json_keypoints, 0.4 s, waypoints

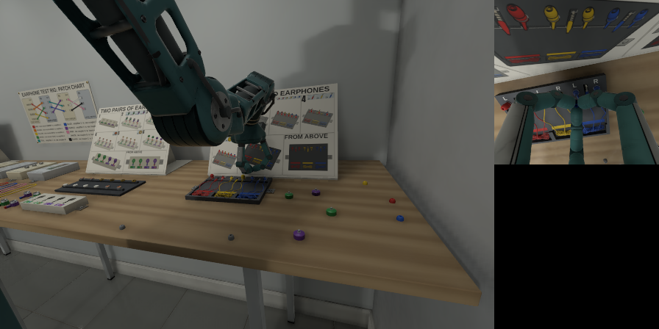R 337 433 37, 0 0 -100, 28 -96 0, 6, tips 0 -12 135, 10 6 135, -10 6 135. Base. Camera 195 -172 255, 20 93 -30, 97 -24 -10
{"arm": {"points": [337.2, 432.4, 157.1, 333.7, 445.3, 37.1, 341.0, 420.0, 37.1], "thumb": [0.0, -11.6, 135.4], "index": [9.6, 5.6, 135.4], "middle": [-10.2, 5.9, 135.3]}, "base": [0.0, 0.0, 0.000]}

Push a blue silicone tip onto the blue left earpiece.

{"arm": {"points": [338.8, 435.2, 141.9, 336.2, 445.2, 21.9, 341.8, 426.0, 21.8], "thumb": [0.0, -10.0, 134.5], "index": [7.1, 3.8, 133.7], "middle": [-7.7, 4.2, 133.6]}}
